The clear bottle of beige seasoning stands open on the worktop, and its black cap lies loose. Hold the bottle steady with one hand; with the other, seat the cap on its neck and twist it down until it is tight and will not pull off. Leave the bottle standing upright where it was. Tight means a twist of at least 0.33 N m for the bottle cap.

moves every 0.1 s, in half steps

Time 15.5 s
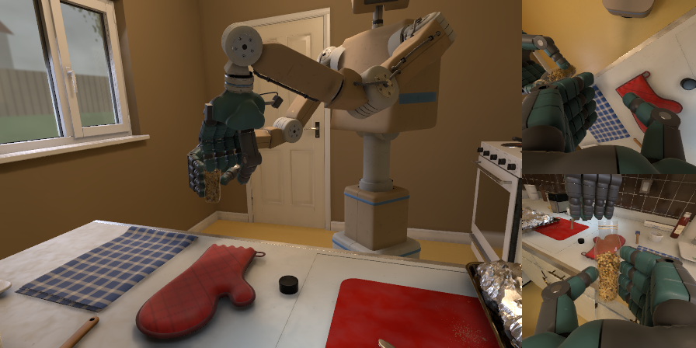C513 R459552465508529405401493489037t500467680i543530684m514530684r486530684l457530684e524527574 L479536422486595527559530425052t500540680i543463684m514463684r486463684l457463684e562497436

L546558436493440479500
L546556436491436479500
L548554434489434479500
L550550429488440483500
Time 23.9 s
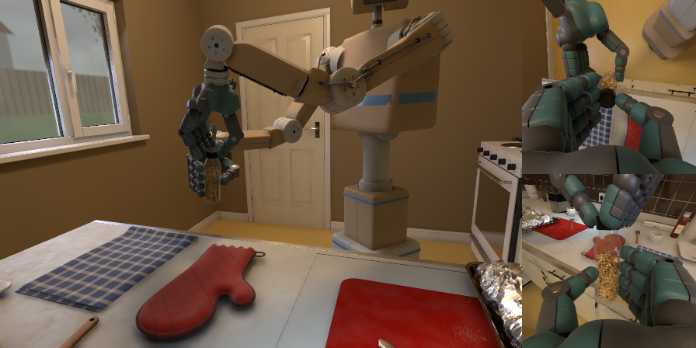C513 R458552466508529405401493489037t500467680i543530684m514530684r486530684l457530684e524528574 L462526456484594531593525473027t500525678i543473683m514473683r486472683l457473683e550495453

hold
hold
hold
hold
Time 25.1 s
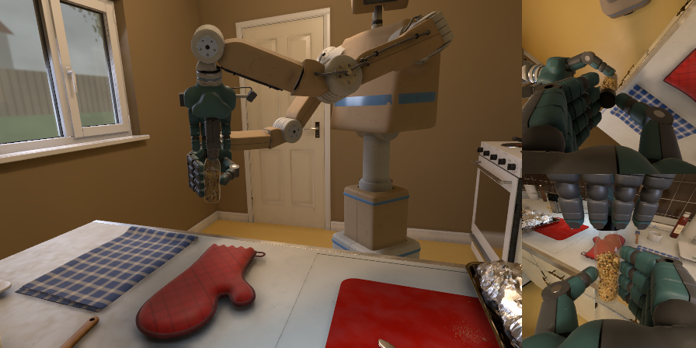C513 R458552466508529405401493489037t500467680i543530684m514530684r486530684l457530684e524528574 L461527455490593535507536407027t500525678i543473683m514473683r486472683l457473683e547487453

L501496508489590528500
L503496508491590527500
L503496508491590527500
L503496510491590527500
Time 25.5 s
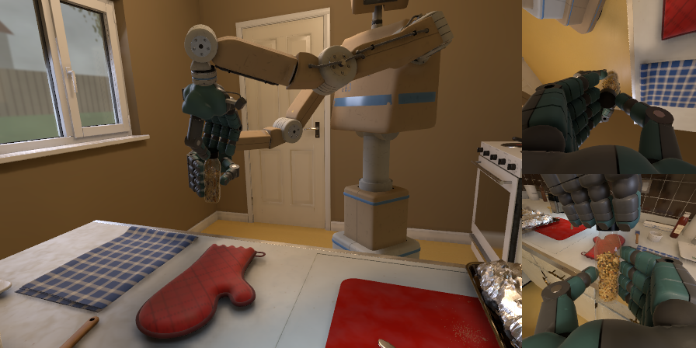C513 R458552466508529405401493489037t500467680i543530684m514530684r486530684l457530684e524528574 L460527455494594534440524424027t500525678i543473683m514472683r486472683l457473683e544482455

L505496509491590527500
L507496509491590527500
L507496511491590527500
L509496511491590527500
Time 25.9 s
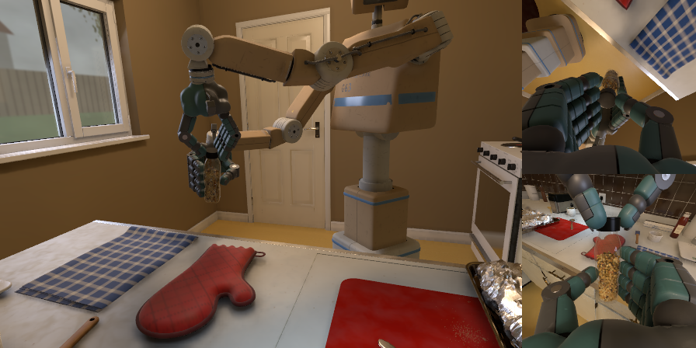C513 R458552466508529405401493489037t500467680i543529684m514529684r486529684l457529684e524528574 L459526456497595530402503480027t500525678i543473683m514472683r486472683l457473683e542479457

L509496511491590527500
L511496509491590527500
L511496509491592527500
L511498509491590527500
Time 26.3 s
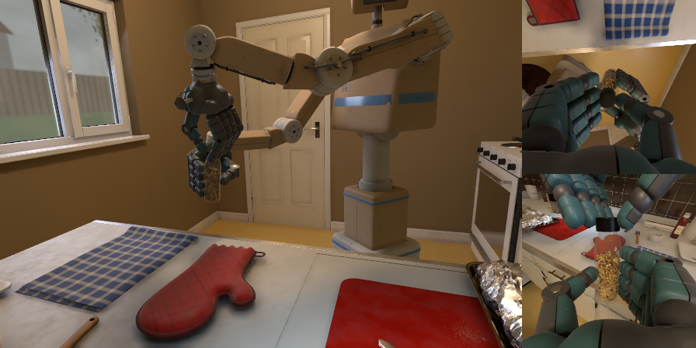C513 R459552466508529405401492489037t500467680i543529684m514529684r486529684l457529684e524528574 L460526457496597525413484547027t500525678i543473683m514472683r486472683l457473683e543482458

L511498507491590527500
L511498507491584523500
L509498505494552515500
L507498505499518504500
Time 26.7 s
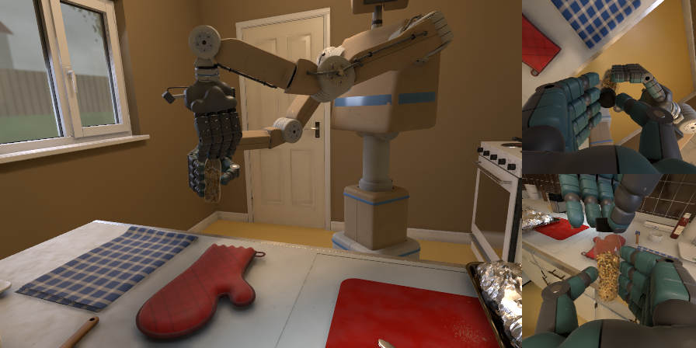C513 R459552466508529405401492489037t500467680i543529684m514529684r486529684l457529684e524528574 L460526457493597523449477583027t500525678i543473683m514472683r486472683l457473683e544487458

L506498503
hold
hold
Lt500492498i500504499m500505499r500505499l500504499
